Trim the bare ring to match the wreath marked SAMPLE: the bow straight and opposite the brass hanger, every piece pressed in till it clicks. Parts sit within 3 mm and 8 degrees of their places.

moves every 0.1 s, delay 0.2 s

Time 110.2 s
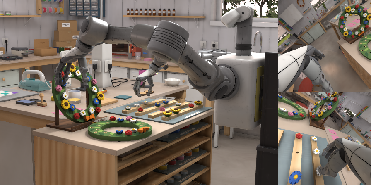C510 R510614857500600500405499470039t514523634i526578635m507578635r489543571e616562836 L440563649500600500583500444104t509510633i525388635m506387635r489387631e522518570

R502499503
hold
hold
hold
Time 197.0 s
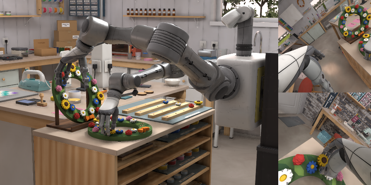C510 R470625706499600500454499411037t514524633i526578635m507577634r489547560e546565785 L440563649500600500583500444104t509510633i525388635m506387635r489387631e521519570

R502504501t500504500i500498500m500498500
R502500501t500499500i500501500m500501500e499497499
R502499501e499496499
R502496501
R502492500t500499500i500501500m500501500
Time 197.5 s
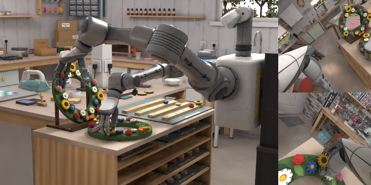C510 R469625706500600500454500411041t514522634i527580635m507579635r489547560e546565785 L440563649500600500583500444104t509510633i525388635m506387635r489387631e521520570

R502488500t499496500i500503500m500504500
R502482500t499494500i500506500m500506500r500498504
R504478503t499496500i499504500m500503500r500499505
R508479509t499496500i499504500m500504500r500499506
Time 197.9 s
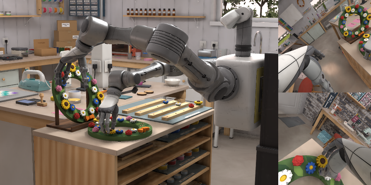C510 R470622706500600500454500411047t514519634i527583635m507582635r489547560e546563786 L440563649500600500583500444104t509510633i525388635m506387635r489387631e521520569

R515483518500501500500t500498500r500499506
R524487530500502500500i500500501e519491531
R530491538499502500500r500499503e525493538
R533496542499502499500i500499500r500499502e531496540
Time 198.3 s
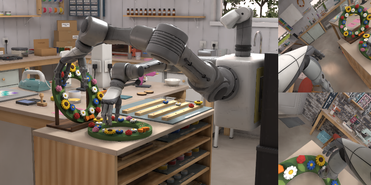C510 R474614711499600501453500412056t513515634i526587635m507587635r489544569e549558791 L440563649500600500583500444104t509510633i525388635m506387635r489387631e521520570

R535499544500502499500m500500501
R535500544501502499500
R534500544500503499500
R534500544
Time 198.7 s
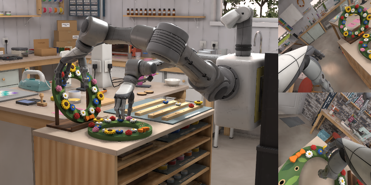C510 R488612730499600500450499414055t513515634i526586635m507587635r489543571e563556809 L440563649500600500583500444104t509510633i525388635m506387635r489387631e521519570

R534500544500502499500e540496528
R534500544500502499500e541494525
R534500544500502499500e545495524
R535500544500503499500
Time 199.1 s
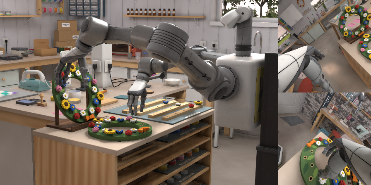C510 R501612746499600500447499415055t513515634i526586635m507587636r489543571e581555823 L440563649500600500583500444104t509510633i525388635m506387635r489387631e521519570

R535500544
R534500544500502499500
R534500544500503499500
R534500544e547493509
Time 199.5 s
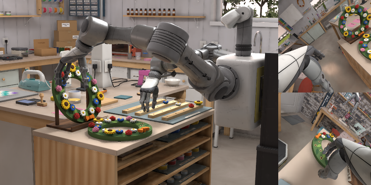C510 R517612767499600500444499417055t513515634i526586635m507587636r489543571e603553833 L440563649500600500583500444104t509510633i525388635m506387635r489387631e521519570

R534500544501502499500e544489505
R534500544501502499500
R534500544500502499500
R534500545500503499500
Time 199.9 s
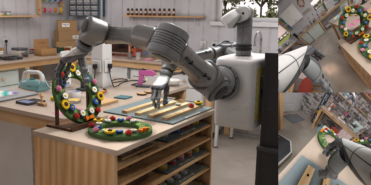C510 R532613786499600500441500420055t513515634i526586635m507587636r489543571e624549837 L440563649500600500583500444104t509510633i525388635m506387635r489387631e521519570

R534500545500503499500
R534499544500502499500
R534500544500502499500e531491494
R534500545500502500500e528490493
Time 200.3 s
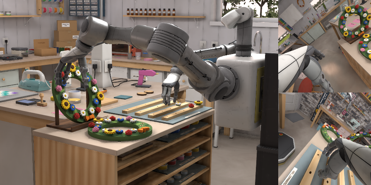C510 R547612805499600500437500422055t513515634i526586635m507587636r489543571e644547836 L440563649500600500583500444104t509510633i525388635m506387635r489387631e521520570

R534500544500502499500e527490492
R534500543500503499500
R533499544501503499500
R534499544501502499500
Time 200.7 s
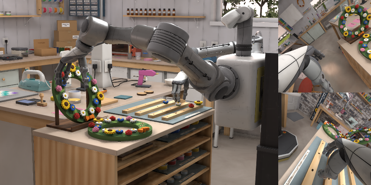C510 R562612824499600500435499424055t513515634i526586635m507587636r489543571e658542832 L440563649500600500583500444104t509510633i525388635m506387635r489387631e521519570

R534500543500502499500
R534501543500502500500
R532502542500502500500
R530503539500502499500
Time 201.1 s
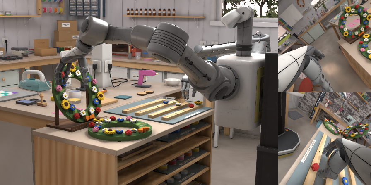C510 R575612841500600500432499426055t513515634i526586635m507587636r489543571e666540829 L440563649500600500583500444104t509510633i525388635m506387635r489387631e521519570

R525504532501502499500
R516505520501502499500
R509503510
R504501504
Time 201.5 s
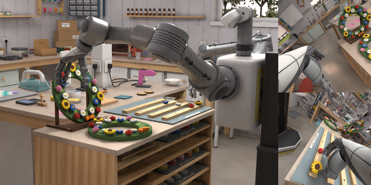C510 R588614859499600500430499429055t513515634i526586635m507587636r489543571e669540828 L440563650500600500583500444104t509510633i525388635m506387635r489387631e521520570

hold
hold
hold
hold
hold
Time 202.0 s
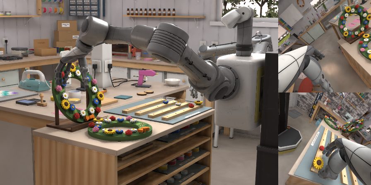C510 R590615860500600500430500429055t513515634i526586635m507587636r489543571e669541828 L440563650500600500583500444104t509510633i525388635m506387635r489387631e521520570

R500499498
hold
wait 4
R500502498
R500506496
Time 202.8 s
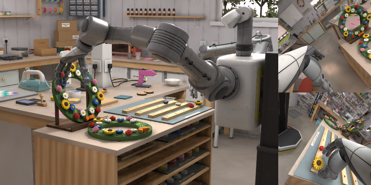C510 R589615860500600500430500429055t513515634i526586635m507587636r489543571e669541828 L440563650500600500583500444104t509510633i525388635m506387635r489387631e521520570

R501510496
R501512498
R501514499
R501515499t500502500i500498500m500498499
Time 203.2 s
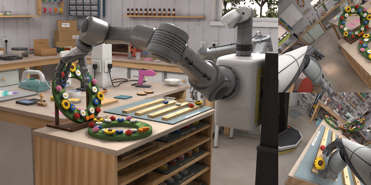C510 R589618859500600500430500429055t513515634i526586635m507587636r489543571e669541828 L440563649500600500583500444104t509510633i525388635m506387635r489387631e521520570

R500511499t501505500i500495500m500494499e495501502
R500506499m500495500e496501502
R501502499t501504500i500495500m500496500e498501501
Rt500503500i500495500m500496500
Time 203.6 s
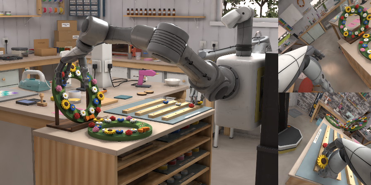C510 R589624859500600500430500429051t513517634i526584635m507584635r489543571e667543829 L440563650500600500583500444104t509510633i525388635m506387635r489387631e521520570

Rt500503500i500495500m500495500
Rt500499500i500495500
Rt500506499i500498499m500498499
R500498500t502521496i499492498m500493497r500501497
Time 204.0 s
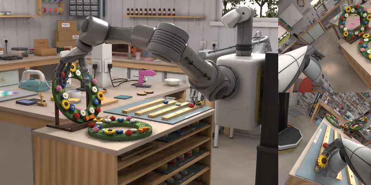C510 R589625859500600500430500429042t514520634i526578635m507579635r489543571e667543829 L440563649500600500583500444104t509510633i525388635m506387635r489387631e521519570

R501494500t503533491i498486496m499487495r500500497
R501488499t503534490i498484496m499485495r500500497
R501480499t503534490i498482496m499483495r500500497
R500476498t503534490r500500497
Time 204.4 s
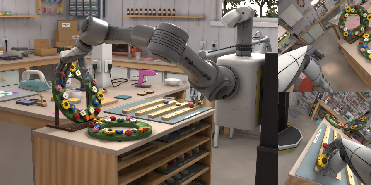C510 R589623859500600500430500429039t514523633i526577635m507578635r489544568e667542829 L440563650500600500583500444104t509510633i525388635m506387635r489387631e521519570

R495477493t503534489r500500497
R489481486t503534489m500483494r500501497
R481486475t503534489r500501497
R474491465t503534489r500501497
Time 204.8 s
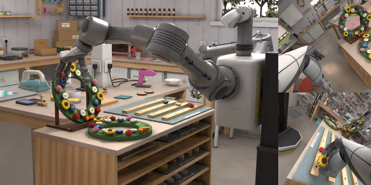C510 R588614857500600500430500429038t514523634i526577635m506578635r489544565e669540828 L440563649500600500583500444104t509510633i525388635m506387635r489387631e521519570

R470494459t503534489r500501498
R468497458t503534489
R468499457t503534489r500502499
R468499457t503534489e483504507
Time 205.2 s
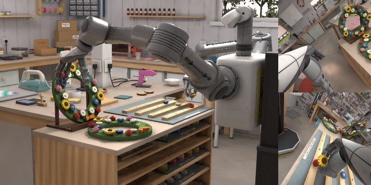C510 R576611842500600500430501429038t514523634i526577635m507578635r489545561e668539828 L440563649500600500583500444104t509510633i525388635m506387635r489387631e521519570

R468499458t503534489e481503507
R468499458t503534489
R468499457t503534489
R468499458t503534489
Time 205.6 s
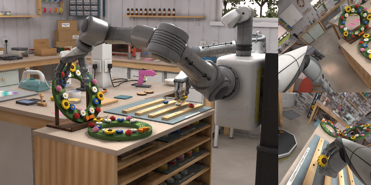C510 R561611824501600500429501429038t514523634i526577635m507578635r489547560e661540831 L440563649500600500583500444104t509510633i525388635m506387635r489387631e521520570

R468500458t503534489
R468500458t503534489
R468500457t503534489e462508506
R468499457t503534489e458506504
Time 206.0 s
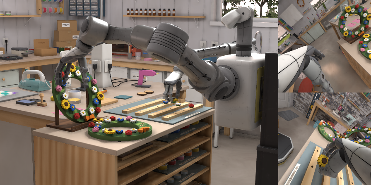C510 R546611806501600500430501429038t514523634i526577635m507578635r489547560e649544835 L440563649500600500583500444104t509510633i525388635m506387635r489387631e521520570

R468499458t503534489
R469500458t503534489
R469500458t503534489
R468500459t503534489
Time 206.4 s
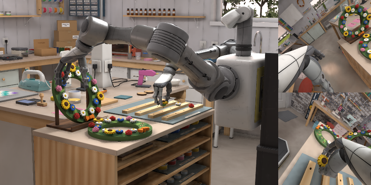C510 R533610790501600500430501429038t514523634i526577635m507578635r489547560e631548837 L440563649500600500583500444104t509510633i525388635m506387635r489387631e521519570

R468500459t503534489e452507492
R468502459t503534489
R471504462t503534489
R475506468t503534489
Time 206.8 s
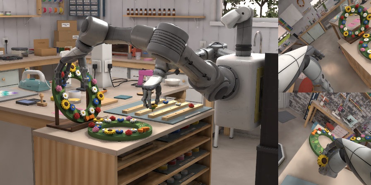C510 R517611769501600500430501429038t514523634i526577635m507578635r489547560e611551835 L440563649500600500583500444104t509510633i525388635m506387635r489387631e521519570

R483507478t503534489
R491507488t503534489
R497504496t502534489
Rt502534489
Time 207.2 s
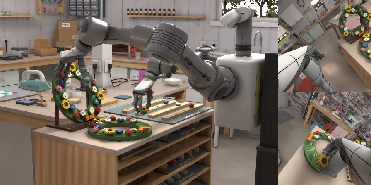C510 R508613757501600500430501429038t514523634i526577635m507578635r489547560e594555830 L440563649500600500583500444104t509510633i525388635m506387635r489387631e521519570

Rt502534489
Rt502534489
Rt502534489
Rt502534489
R502499501t502534489
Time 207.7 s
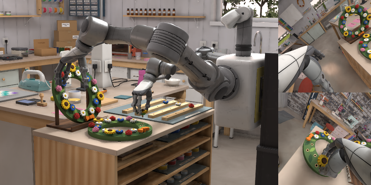C510 R506614756500600500430500429038t514523634i526577635m507578635r489547560e593557829 L440563649500600500583500444104t509510633i525388635m506387635r489387631e521519570

Rt502534489
R502499501t502534489
Rt502534489
Rt502534489
Rt502534489
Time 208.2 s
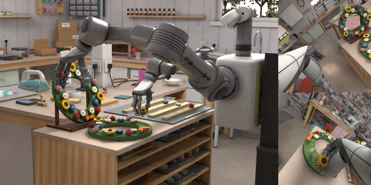C510 R507614757500600500430500429038t514523634i526577635m507578635r489547560e593557829 L440563649500600500583500444104t509510633i525388635m506387635r489387631e521519570

Rt502534489
Rt502534489
Rt502534489
Rt502534489
Rt502534489
R502503500t502534489
R502510499t502534489
R501515499t502534489
R501515500t502534489
R502513500t502534489
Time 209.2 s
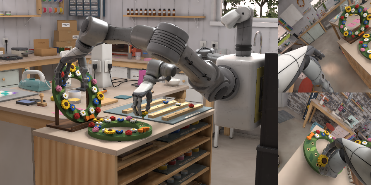C510 R507617756500600500430500429038t514523634i526577635m507578635r489547560e593558829 L440563649500600500583500444104t509510633i525388635m506387635r489387631e521519570

R502511500t502534489
R501510500t502534489
R502512500t502534489i497482495
R502512500t502534489
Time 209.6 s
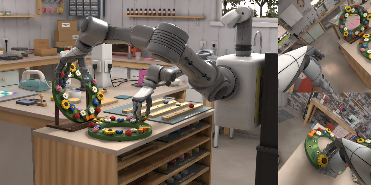C510 R507623756500600500430500429038t514523634i526577635m507578635r489547560e593562829 L440563649500600500583500444104t509510633i525388635m506387635r489387631e521519570

R502511500t502534489
R502513501t502535489m500484495
R502512501t503535489i498483496
Rt503535489m499484495
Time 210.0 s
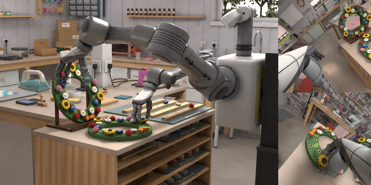C510 R507625756499600500430500429038t514522634i526576635m507577634r489547560e592565829 L441563649500600500583500444104t509510633i525388635m506387635r489387631e521519570

Rt503535489
Rt503535489
R502508501t502520496i499491498m500491498
R502503501t500502500i500499500m501499500e498497499
R502500501t500499500i500501500m501500500
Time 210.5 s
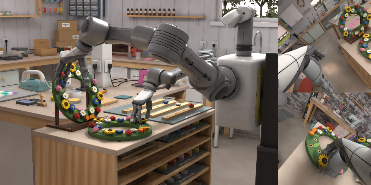C510 R507626756499600500430500429038t514522634i526576635m506577634r489547560e592565829 L440563649500600500583500444104t509510633i525388635m506387635r489387631e521520570

R502498501m500501500
R502496501t500500499i500501500
R502493501t500499500
R502488500t499496500i499504500m500503500
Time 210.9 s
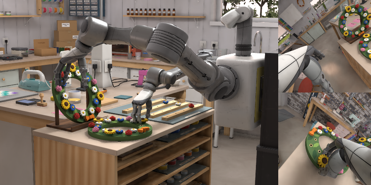C510 R507626756500600500430500429042t514520634i526578635m507579635r489547560e592564829 L440563649500600500583500444104t509510633i525388635m506387635r489387631e521519569

R502481500i499506500m500506500r500498505
R503478504t501503501i499500500m500501501r500496511
R504480511500501500500t500505500i500497500m500498500
R508484521500503500500t501515498i500491499m500492499r500499503
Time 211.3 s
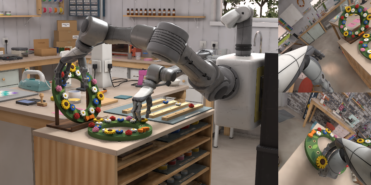C510 R507621756500600500429500429049t513517634i526583635m507583635r489546562e593560829 L440563649500600500583500444104t509510633i525388635m506387635r489387631e521519570

R512488534500504500500t500502500i500499500m500498500r500500501
R515492544500504500500t499500500i500499500
R516496548500505500500t499496501i500501501m500500501
R516498549500505500500r500500501
